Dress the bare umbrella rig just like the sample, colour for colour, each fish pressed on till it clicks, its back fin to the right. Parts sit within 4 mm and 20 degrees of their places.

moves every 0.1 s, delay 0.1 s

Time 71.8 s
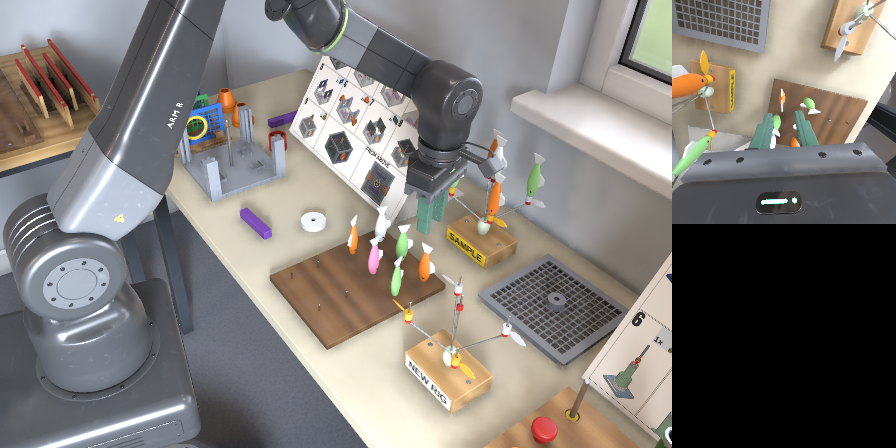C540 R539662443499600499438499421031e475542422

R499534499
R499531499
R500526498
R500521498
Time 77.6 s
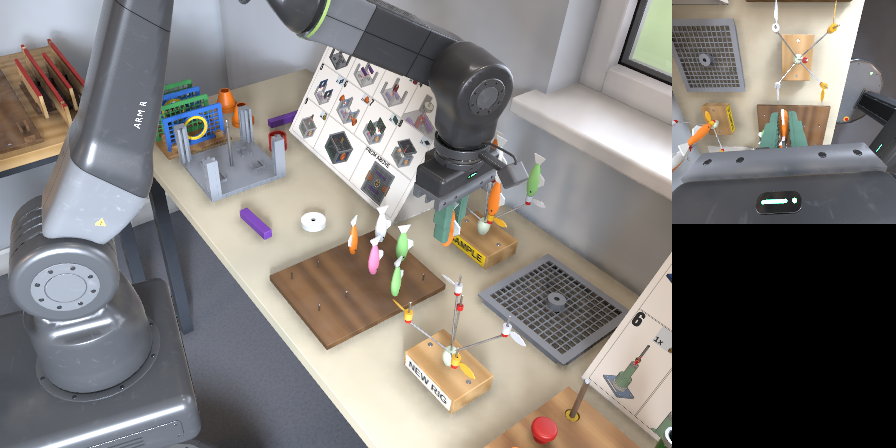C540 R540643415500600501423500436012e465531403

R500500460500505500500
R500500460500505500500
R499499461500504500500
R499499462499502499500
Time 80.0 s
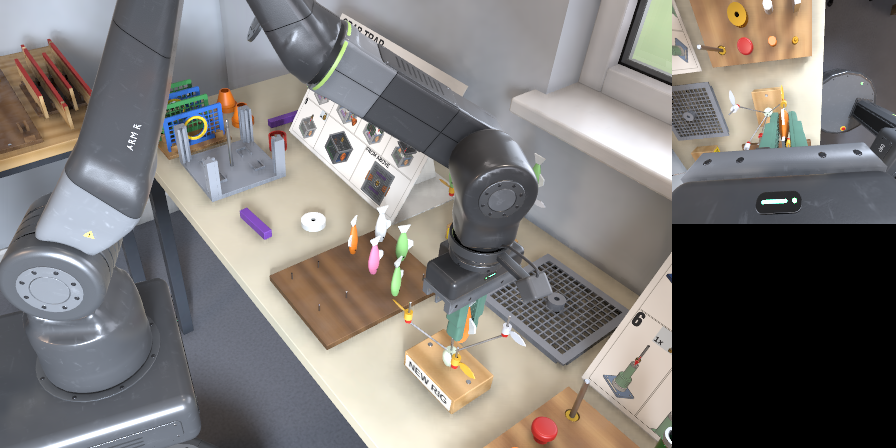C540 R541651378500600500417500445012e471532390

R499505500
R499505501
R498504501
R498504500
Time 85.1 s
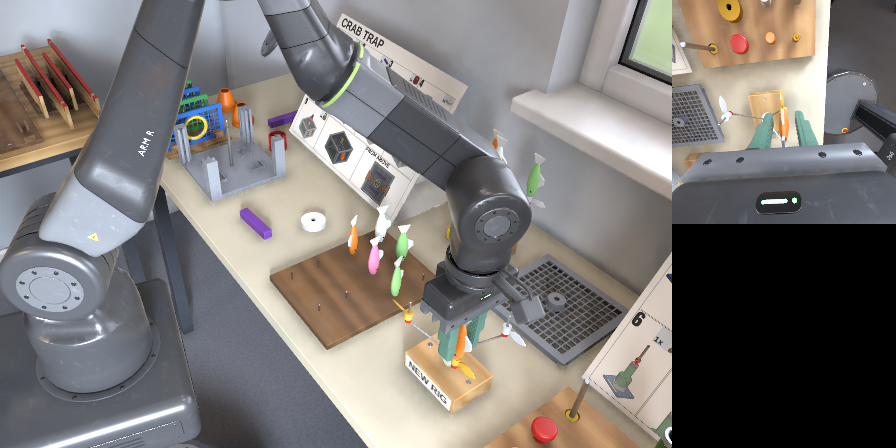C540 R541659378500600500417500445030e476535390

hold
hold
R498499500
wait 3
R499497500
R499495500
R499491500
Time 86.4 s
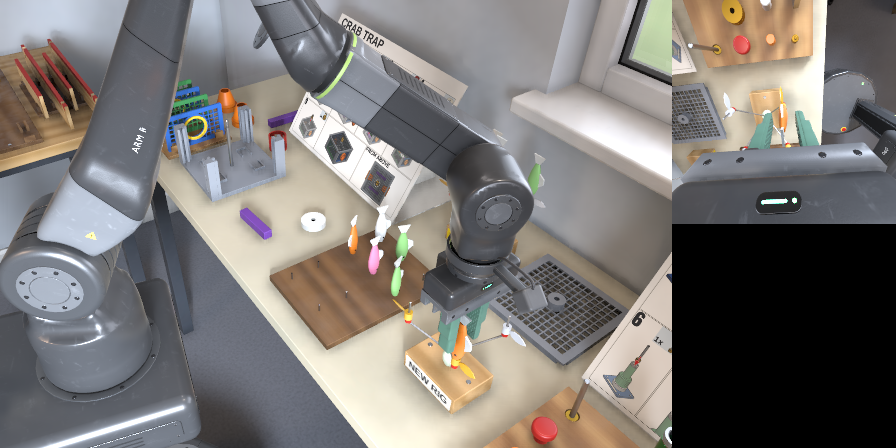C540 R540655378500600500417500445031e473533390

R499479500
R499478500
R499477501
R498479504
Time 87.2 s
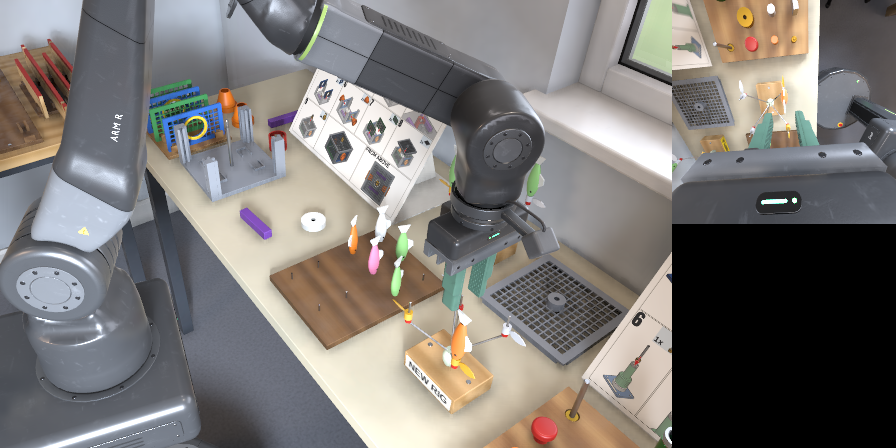C540 R540638381500600500418500443031e463528390

R494502520500483500500
R495504520500482500500
R495504521501482500500
R494504521501481500500
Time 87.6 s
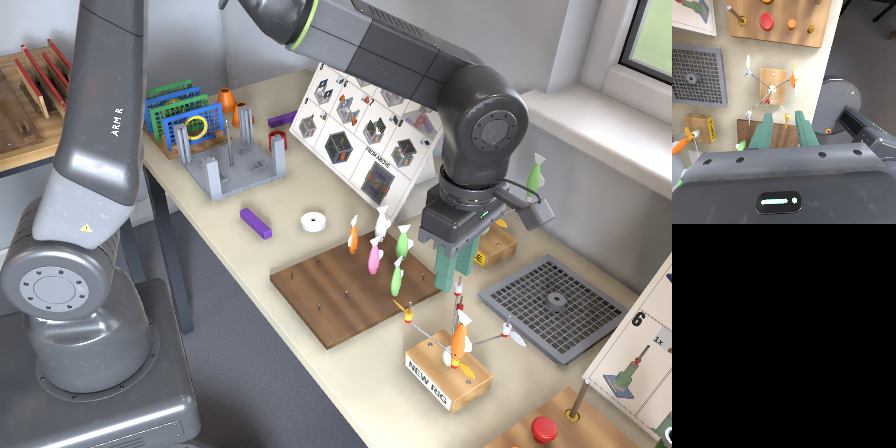C540 R538638389500600499433500425031e461528393

R494504522500481500500
R495505522500482500500
R495505521500482500500
R494504521500482500500
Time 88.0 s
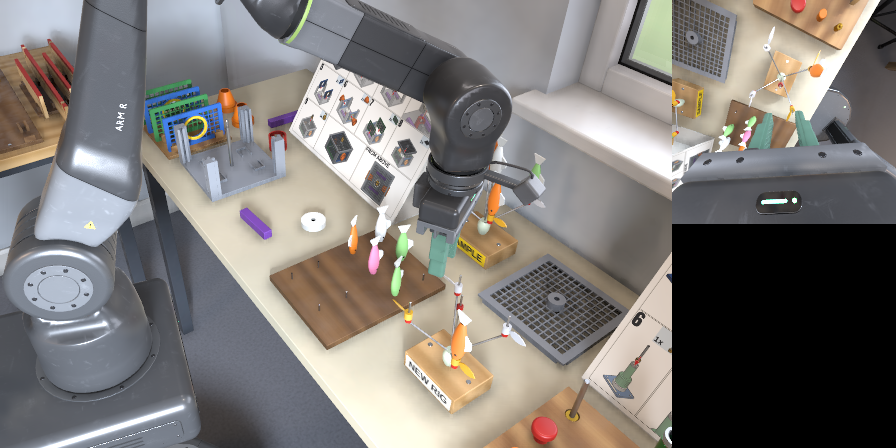C540 R536640397500600500454500411031e461528397

R494504521500482500500
R495505520501481500500
R495506519501481500500
R495508519500482500500
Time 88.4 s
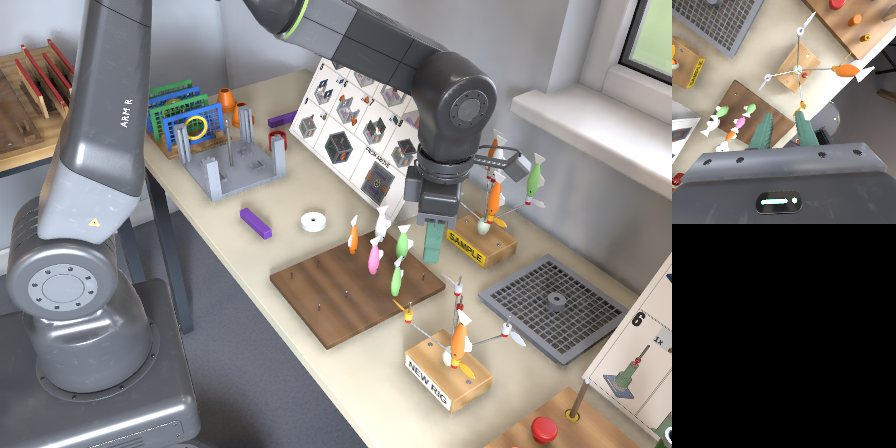C540 R534643408500600500483500401031e460528400

R495509519500482500500
R495510518500482500500
R494510517500482500500
R494510517500481500500
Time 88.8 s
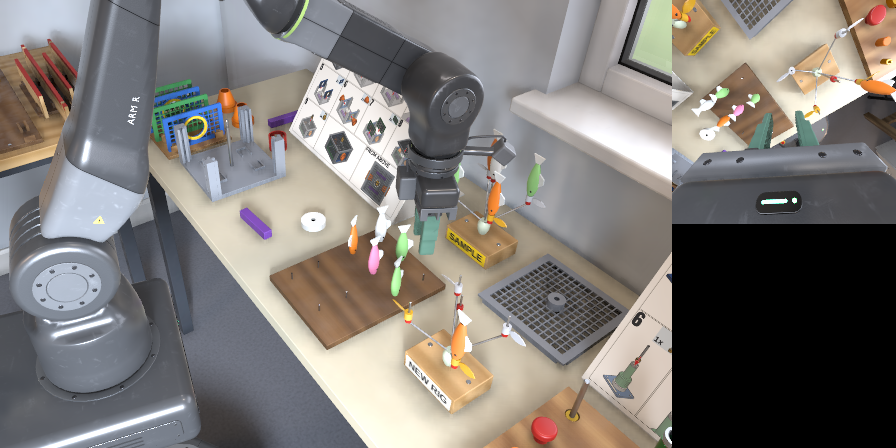C540 R532647416500600500510500401031e462529404

R495511517501481500500
R495511517501482500500
R494511517500482500500
R495511517500482499500
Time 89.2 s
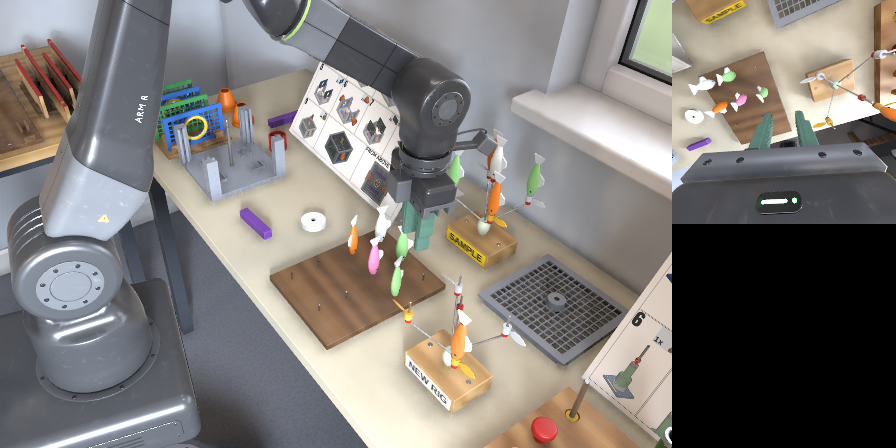C540 R530652423499600500537500407031e463531408

R496511517501482499500
R495512516500482500500
R495514515500481500500
R496517512500481500500
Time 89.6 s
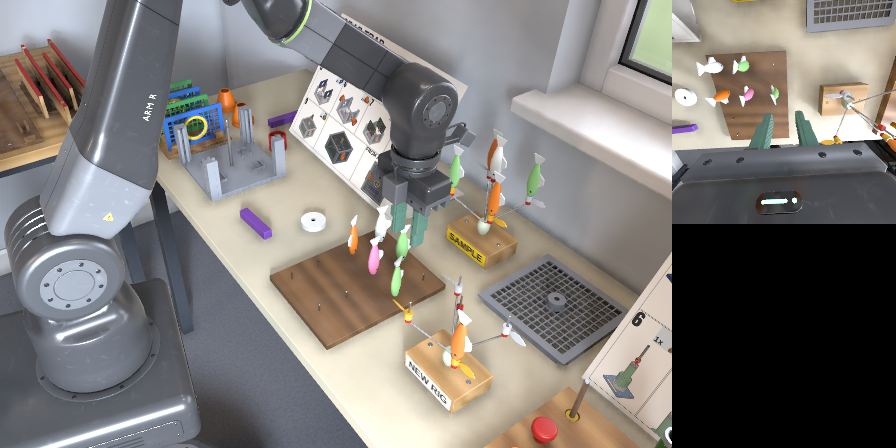C540 R528656430500600500558500419031e465533413

R496519508500483500500
R497519505500489500500
R497520502
R498520500
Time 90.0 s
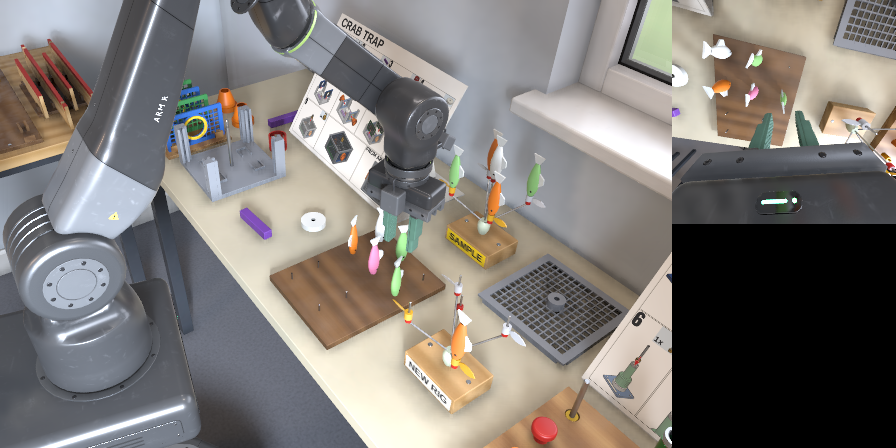C540 R527665435500600499578500438031e469537418

R499521500
R499520500
R499520499
R499519499
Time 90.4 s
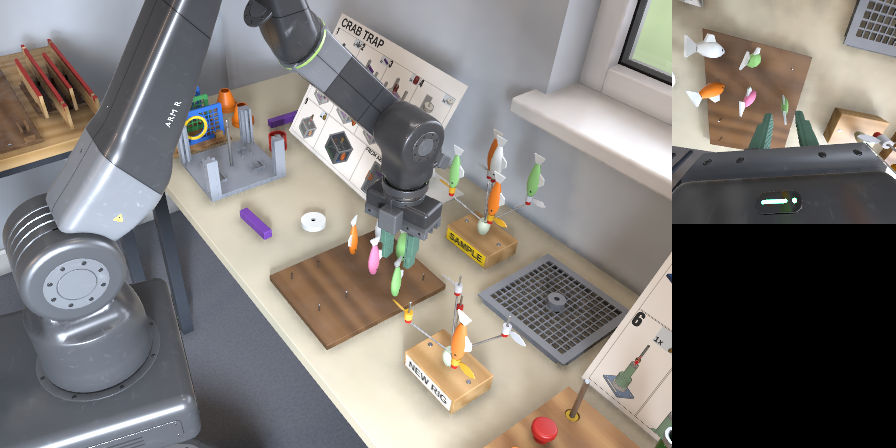C540 R527675435500600499578500438031e474541421

R499519500
R499516500
R499513499
R500509499
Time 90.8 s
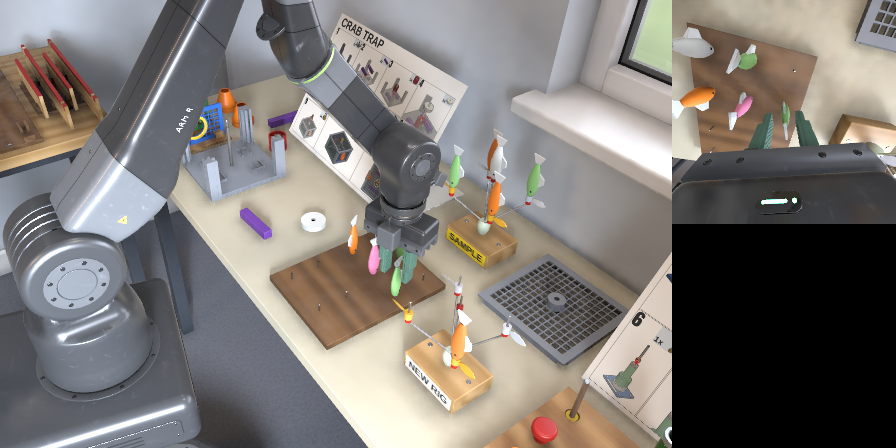C540 R527683435500600499578500438031e479545424

R500505499
hold
R499500499
hold
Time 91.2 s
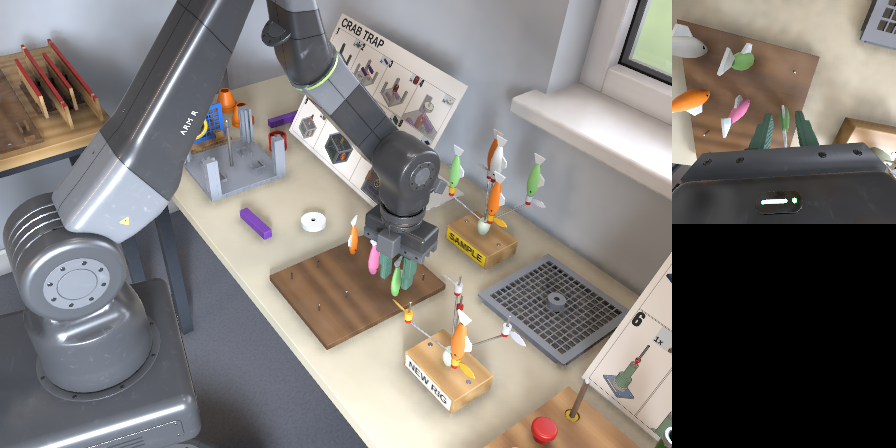C540 R527686435500600500578500438031e480547425

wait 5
R500500499
hold
hold
hold
hold
R499501500
R500504499501499500500
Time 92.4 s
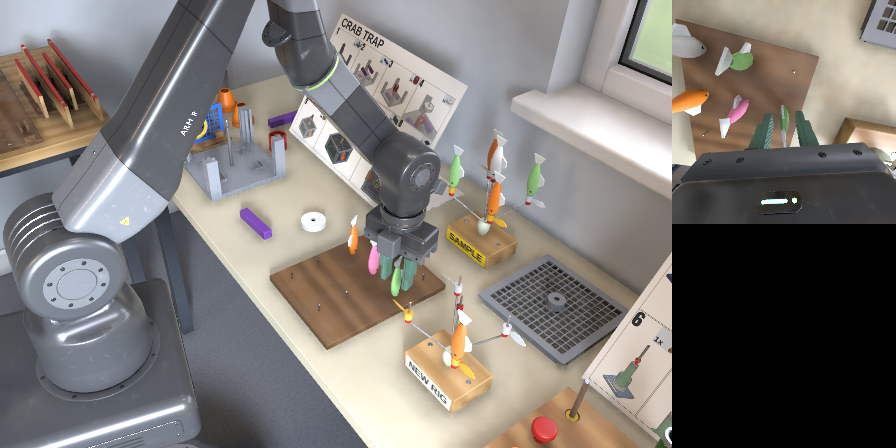C540 R527686435500600500578500438031e481547425

R500506499501498500500
R500506499500498500500
R499505500
R499504500500499500500
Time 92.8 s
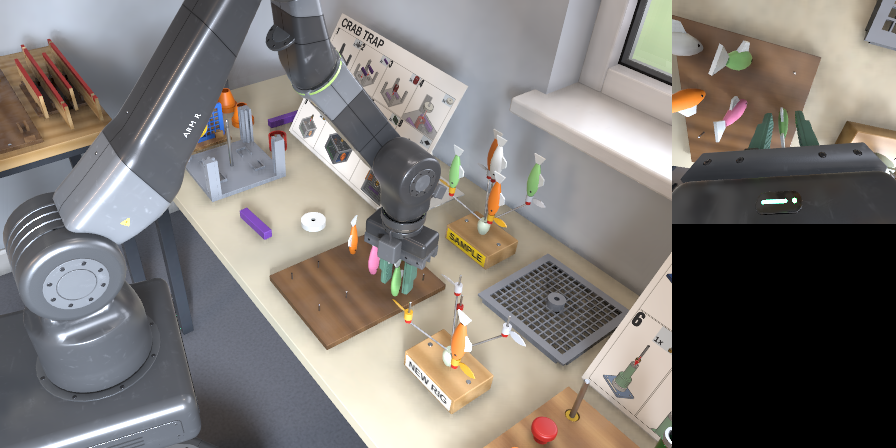C540 R527688435500600500580500439031e482549426

R499503500
hold
hold
hold
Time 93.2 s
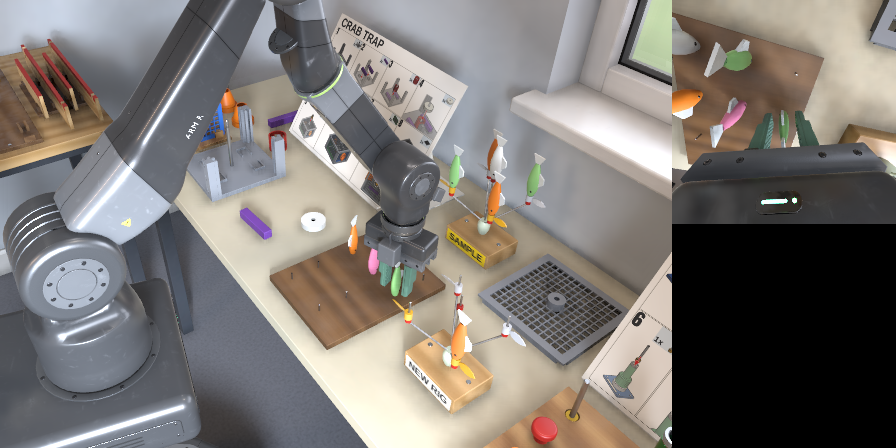C540 R527690435500600500580500440031e483550427

R499500499500500500468
hold
hold
hold
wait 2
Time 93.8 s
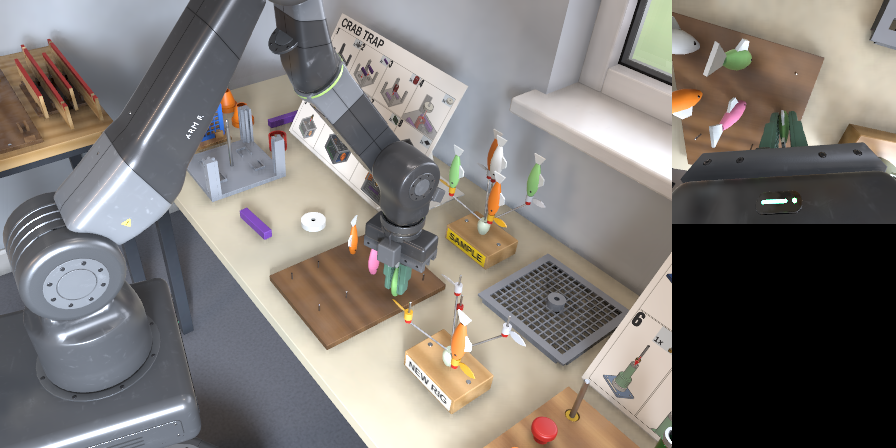C540 R527690435500600500580500440012e483550427

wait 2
R500497499
R500495499
R500493499
R500491499
R499489500
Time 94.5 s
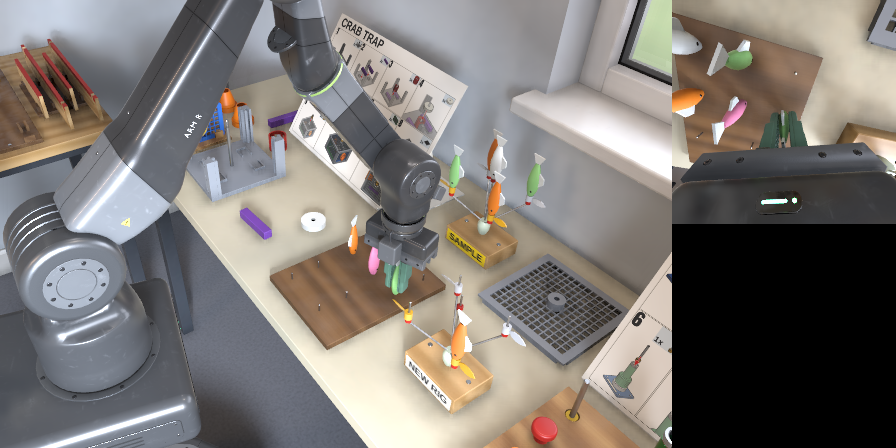C540 R527688435500600500580500440012e482549426

R499488500
R499487499
R499486499
R499488499
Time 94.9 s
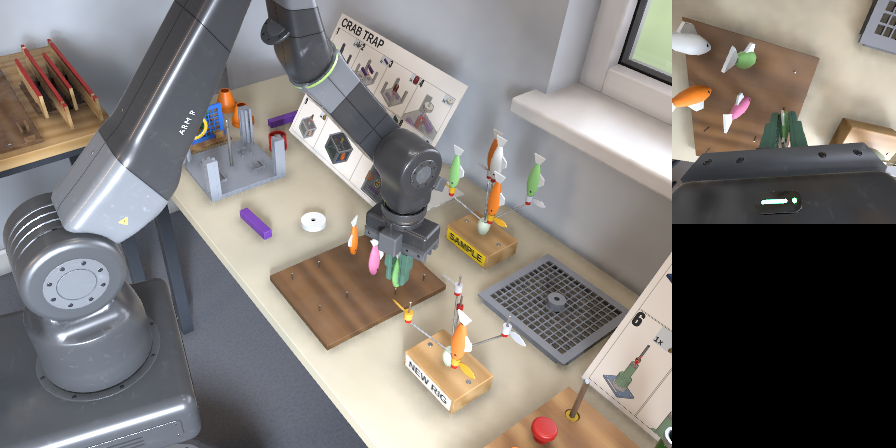C540 R527684435500600500580500440012e479546424

R499491500
R499491500
R499488500
R499484499
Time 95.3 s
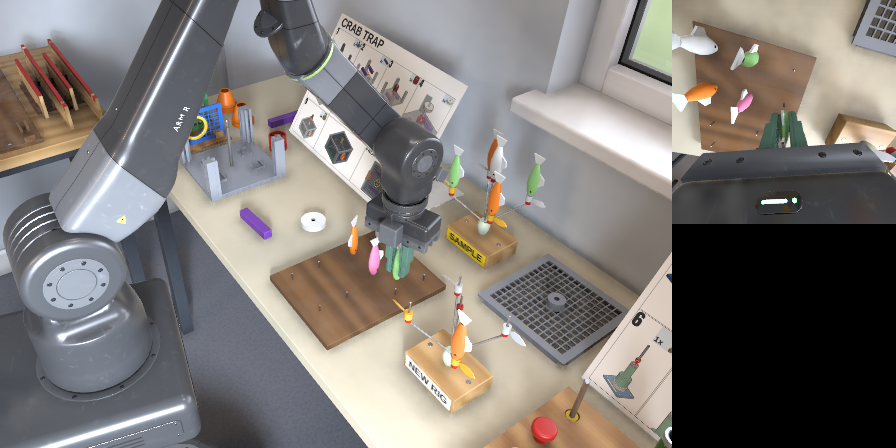C540 R527679435500600500580500440012e477543423

R500481499
R500479499
R499478499
R499477500
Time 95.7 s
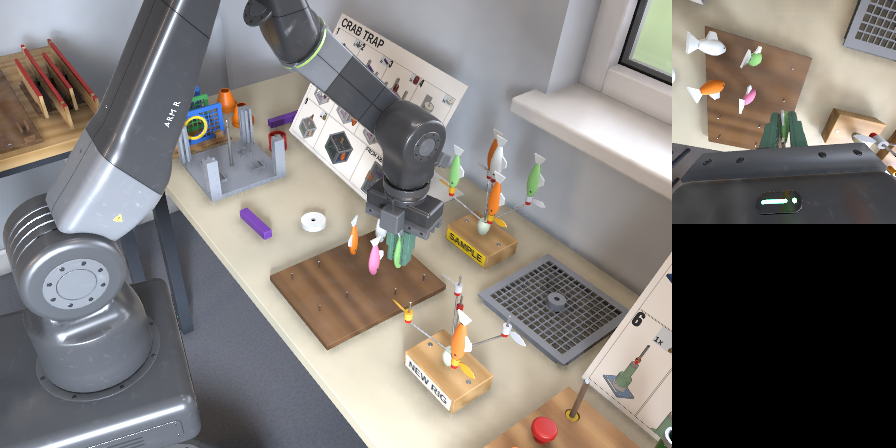C540 R527673435500600500580500440012e473539420

R499477499
R499477499500506500500
R500476499500512500500
R500477499500516500500
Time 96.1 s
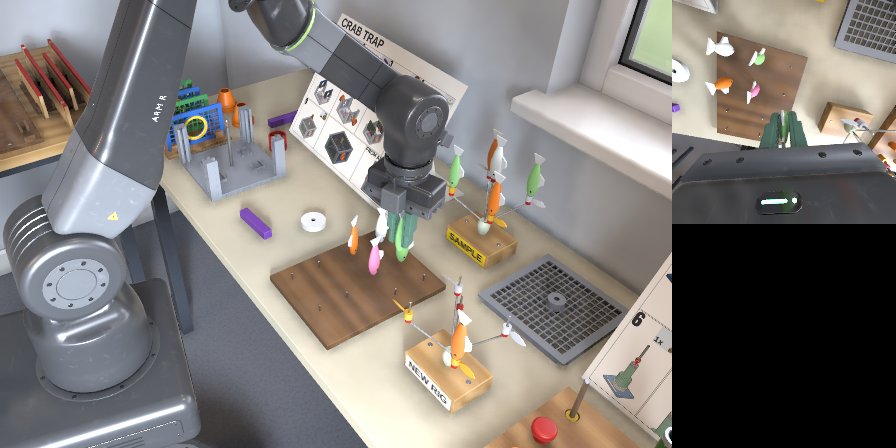C540 R527663435500600500580500439012e467535416

R500478498500518500500
R501479496500519500500
R503480493500518500500
R506484489500518500500
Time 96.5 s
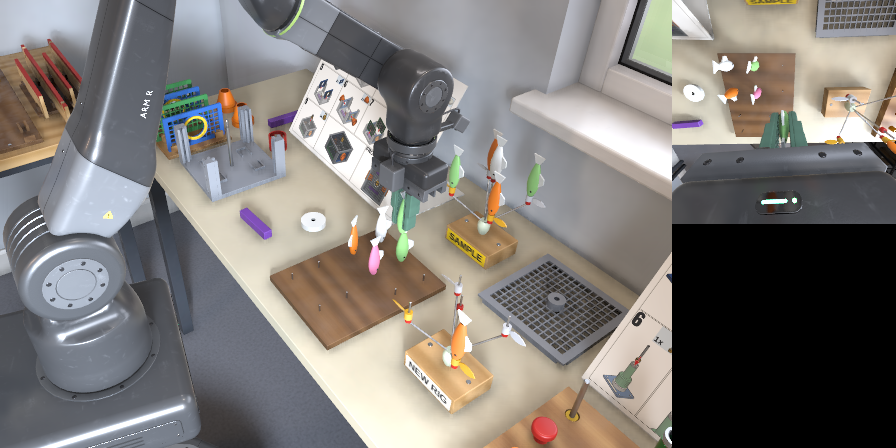C540 R527654434500600500562500422012e462532413

R509487486500518500500
R511490484500518500500
R512493483500518500500
R513494482500519500500
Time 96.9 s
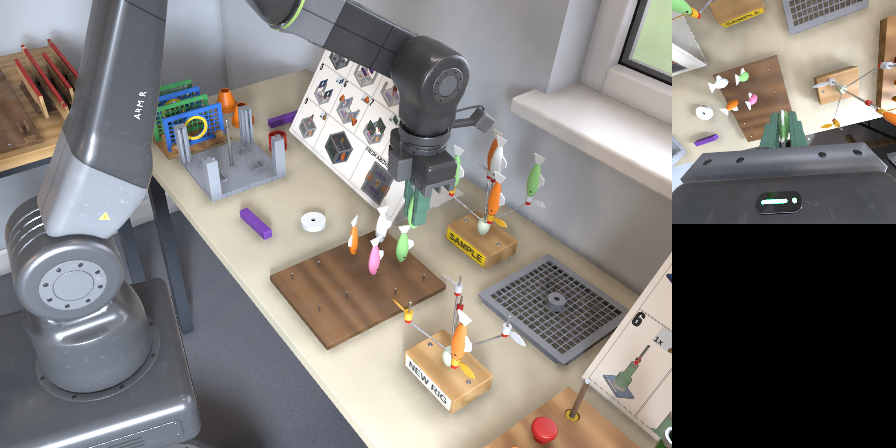C540 R531647428500600500536500407012e461530409

R513494482500518500500
R513494483499518500500
R512494484499518500500
R512495484500518499500
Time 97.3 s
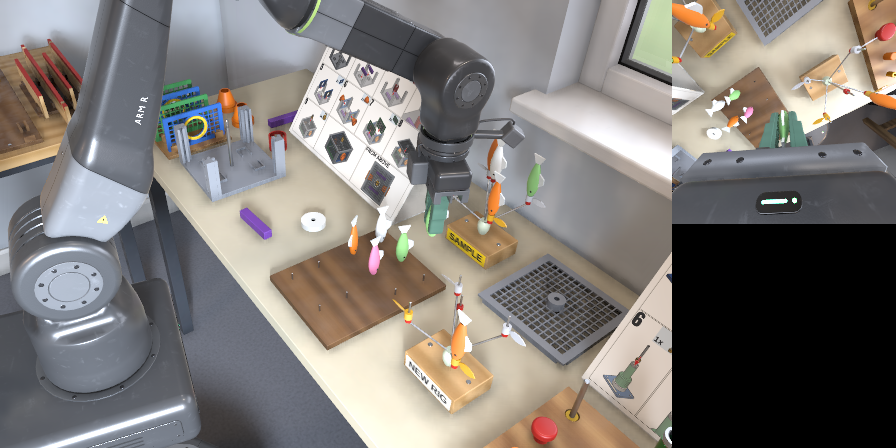C540 R537644421500600500509500400012e464531406

R513496483500518499500
R513497482500518500500
R512498482500518500500
R512499482500519500500
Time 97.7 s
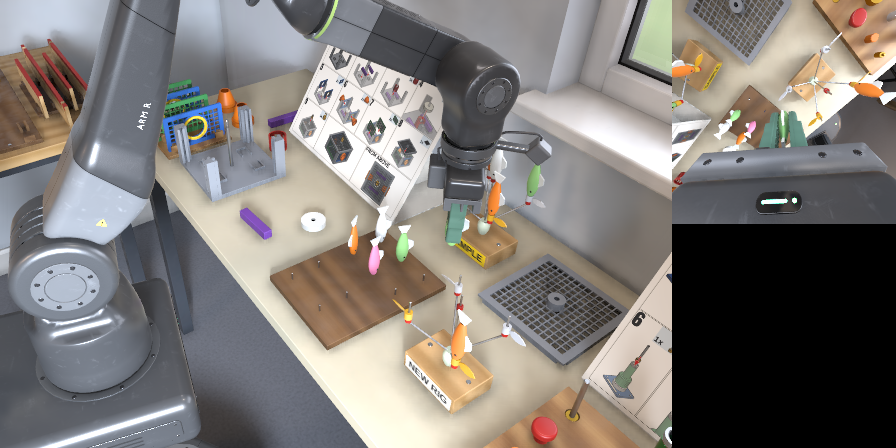C540 R543643414500600500482500402012e467532404

R513499482500518500500
R513499482500518499500
R512500483500518499500
R512500482500518500500
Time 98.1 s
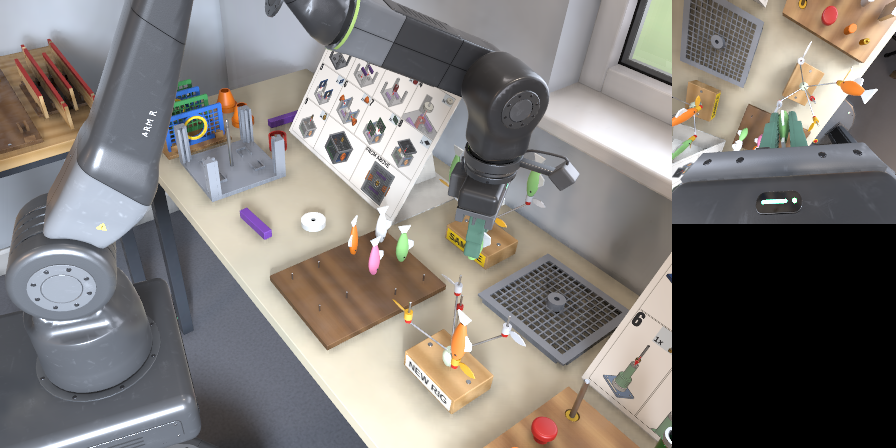C540 R549643406500600500455500410012e471534401

R513500482499518500500
R513499482499518500500
R512500483500518500500
R513502483500517499500
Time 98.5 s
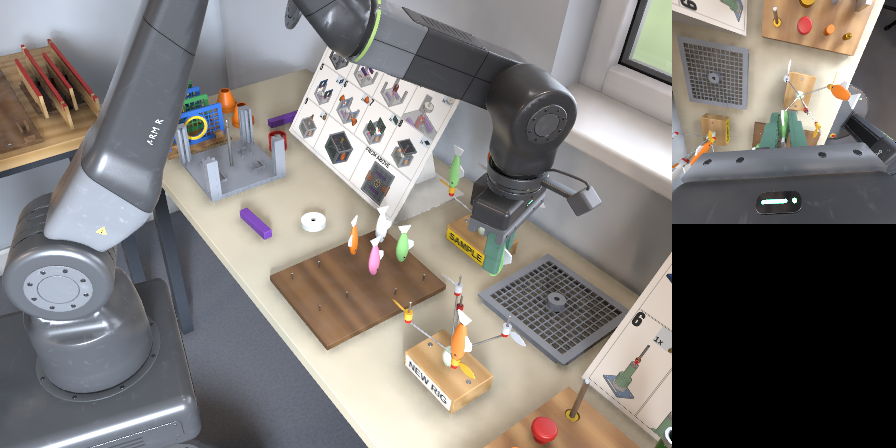C540 R554643399500600500436500424012e476536398

R512505485500514499500
R508509488500508500500
R504513492
R501514496
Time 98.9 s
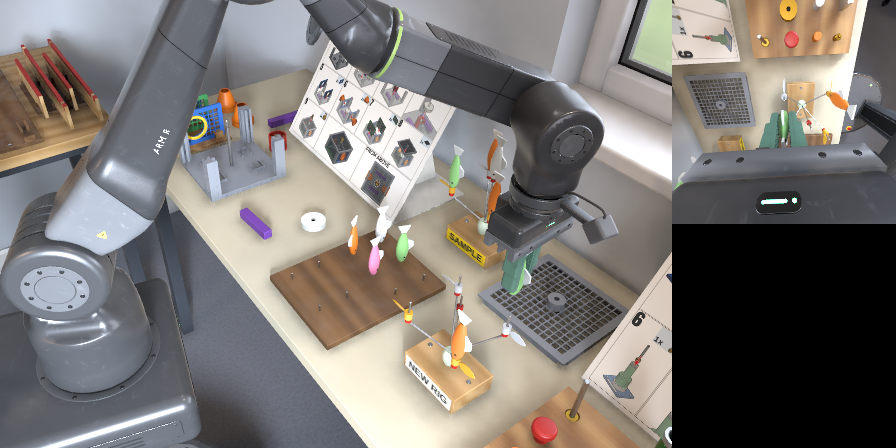C540 R560645392500600500420500441012e481539396

R500512499
R499508500
R498505500
hold
